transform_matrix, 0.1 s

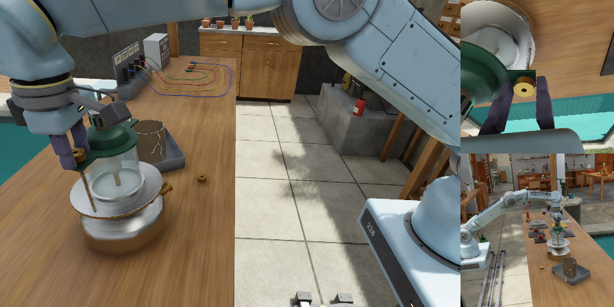R 733 36 235, 1 0 -100, -4 100 0, 33. Base. Camera 504 343 460, -1 -84 -55, -100 -2 5
matrix: -0.999 -0.039 0.007 0.733 -0.039 0.999 -0.002 0.036 -0.007 -0.002 -1.000 0.235; gripper: 0.033
base: 0.000 0.000 0.000

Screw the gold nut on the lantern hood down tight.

matrix: -0.868 -0.496 0.007 0.726 -0.496 0.868 0.002 0.034 -0.007 -0.002 -1.000 0.235
